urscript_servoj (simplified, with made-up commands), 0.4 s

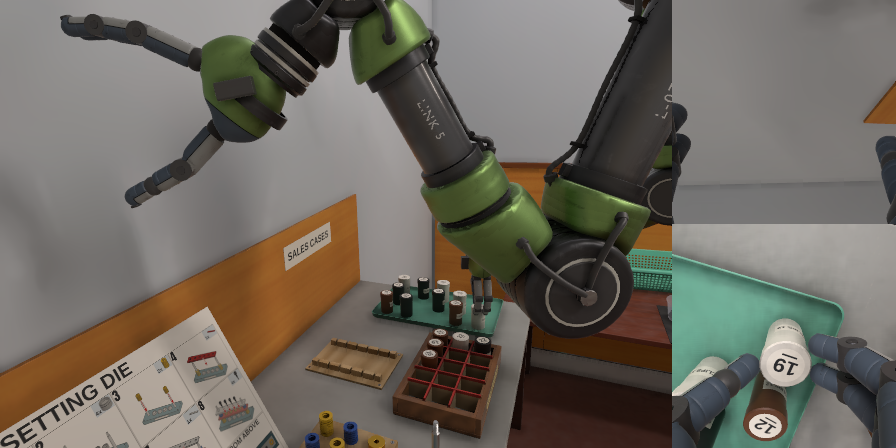R joints 11 -17 94 -39 -60 -106, 356 -333 68, 0 0 -100, -35 93 0, 34, tips 0 -26 146, 12 25 147, -12 25 147. L joints 27 14 137 0 -108 0, 559 468 601, 88 46 -13, -11 -6 -99, 126, tips 0 75 145, 12 -74 147, -12 -74 147. Torso joints 813. Base. Camera 201 748 604, 44 -86 -28, -90 -44 -6
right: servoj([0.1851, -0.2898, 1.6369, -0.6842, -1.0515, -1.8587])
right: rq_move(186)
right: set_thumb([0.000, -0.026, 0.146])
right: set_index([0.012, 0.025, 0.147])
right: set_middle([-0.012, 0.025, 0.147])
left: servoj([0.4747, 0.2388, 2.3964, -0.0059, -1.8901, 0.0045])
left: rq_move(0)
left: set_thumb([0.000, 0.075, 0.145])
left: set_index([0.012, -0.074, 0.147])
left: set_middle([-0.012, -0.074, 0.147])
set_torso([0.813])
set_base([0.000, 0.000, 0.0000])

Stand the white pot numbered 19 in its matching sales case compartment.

right: servoj([0.1840, -0.2859, 1.6171, -0.6907, -1.0390, -1.8446])
right: rq_move(227)
right: set_thumb([0.000, -0.014, 0.142])
right: set_index([0.012, 0.017, 0.145])
right: set_middle([-0.012, 0.017, 0.145])
set_base([0.000, 0.000, 0.0001])
